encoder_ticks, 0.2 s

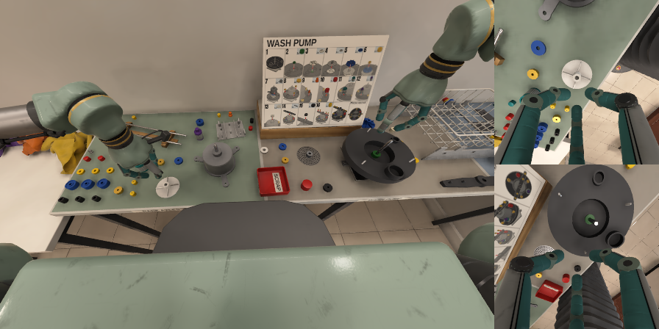R joints 112 69 -103 101 -122 121 -17, 439 -430 210, -3 -1 -100, -99 -13 3, 45, tips 0 -30 146, 26 16 146, -26 16 146. L joints 95 63 -98 133 -124 104 -85, 357 281 115, 0 0 -100, -54 -84 0, 25, tips 0 23 146, 17 -9 145, -17 -9 145. Torso joints 398. Base. Camera 94 -3 558, 53 -2 -85, -4 -100 0
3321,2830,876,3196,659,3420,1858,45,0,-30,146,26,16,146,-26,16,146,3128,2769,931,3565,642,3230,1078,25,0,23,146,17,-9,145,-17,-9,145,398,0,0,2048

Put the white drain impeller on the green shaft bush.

3321,2830,876,3196,659,3420,1858,45,0,-31,146,26,16,146,-26,16,146,3094,2764,916,3561,615,3199,1074,31,0,24,147,21,-11,147,-21,-11,147,398,0,0,2048
